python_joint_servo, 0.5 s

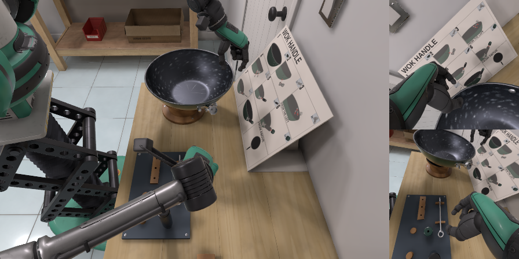R joints 10 85 -17 103 117 -64 -35, 384 -342 142, -30 16 -94, 69 72 -10, 15, tips 15 26 125, 15 69 127, 4 44 75, -10 40 66, -22 39 59. L joints 106 10 -115 65 93 -40 34, 631 -52 199, -1 -5 -100, -89 45 -2, 22, tips 15 -22 125, 15 -73 125, 6 -44 74, -10 -40 66, -21 -39 60. Torso joints 303. Base. Camera 342 -603 646, 17 60 -78, 96 -29 -1
right.servo_j([0.174, 1.492, -0.289, 1.800, 2.038, -1.125, -0.608])
right.gripper.move(0.015)
right.move_thumb(0.015, 0.026, 0.125)
right.move_index(0.015, 0.069, 0.127)
right.move_middle(0.004, 0.044, 0.075)
right.move_ring(-0.010, 0.040, 0.066)
right.move_little(-0.022, 0.039, 0.059)
left.servo_j([1.847, 0.174, -1.999, 1.130, 1.622, -0.706, 0.588])
left.gripper.move(0.022)
left.move_thumb(0.015, -0.022, 0.125)
left.move_index(0.015, -0.073, 0.125)
left.move_middle(0.006, -0.044, 0.074)
left.move_ring(-0.010, -0.040, 0.066)
left.move_little(-0.021, -0.039, 0.060)
torso.move(0.303)
base.move(0.000, 0.000, 0.000)

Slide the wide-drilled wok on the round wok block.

right.servo_j([0.297, 1.896, -0.651, 1.947, 2.442, -0.790, -1.129])
right.gripper.move(0.016)
right.move_index(0.016, 0.069, 0.127)
right.move_ring(-0.010, 0.040, 0.065)
right.move_little(-0.021, 0.039, 0.059)
left.servo_j([1.840, 0.100, -2.007, 1.000, 1.645, -0.805, 0.631])
left.move_thumb(0.015, -0.021, 0.125)
left.move_index(0.015, -0.073, 0.126)
left.move_little(-0.021, -0.038, 0.059)
